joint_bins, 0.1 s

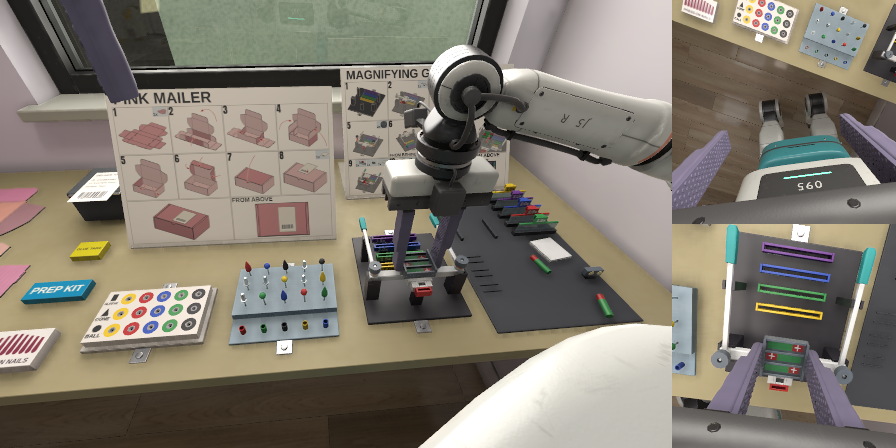R joints 87 78 -72 127 -81 103 -101, 338 -328 72, 0 0 -100, -47 -88 0, 49. L joints 156 11 -104 75 -27 107 -114, 304 27 386, 0 0 -100, 0 -100 0, 128. Torso joints 219. Base. Head -33 40. Camera 141 -47 413, 64 -42 -64, -55 -84 0

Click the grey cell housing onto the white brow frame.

128 128 128 128 128 128 128 127 128 128 128 128 128 128 128 255 128 128 128 128 128 128
